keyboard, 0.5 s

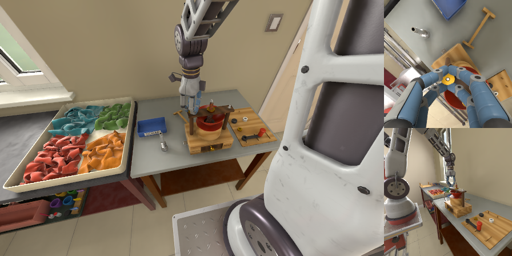R -2 352 435, 1 100 0, 41 0 91, 0, tips 19 -4 146, 18 6 147, -18 4 146, -18 -7 146. Camera 583, 0 73 68, 100 0 0

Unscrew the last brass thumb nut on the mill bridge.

> q60
